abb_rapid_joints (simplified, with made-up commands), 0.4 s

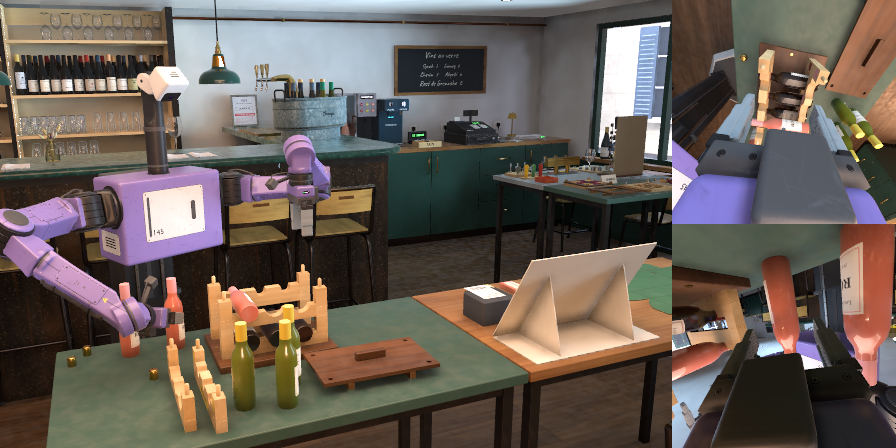R joints 102 62 44 106 135 87 -148, 328 -174 913, -56 74 -37, -80 -60 0, 80. L joints 91 40 114 96 -24 -152 -174, 501 170 1121, 0 0 -100, 91 -41 0, 80. Torso joints 761. Base. Camera 1741 -942 1507, -69 69 -22, 71 70 -2
T_ROB_R: MoveAbsJ [101.8,61.7,44.2,105.7,135.5,86.6,-147.5], v10, fine, tool0;
T_ROB_R: g_MoveTo 79.8;
T_ROB_L: MoveAbsJ [90.6,39.6,114.1,96.0,-23.8,-151.6,-173.6], v10, fine, tool0;
T_ROB_L: g_MoveTo 79.7;
Set_torso [760.5];
Set_base [0.0,0.0,0.0];

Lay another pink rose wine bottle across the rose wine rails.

T_ROB_R: MoveAbsJ [94.2,57.1,45.5,111.6,140.0,70.2,-142.2], v200, fine, tool0;
Set_base [0.1,0.0,0.0];
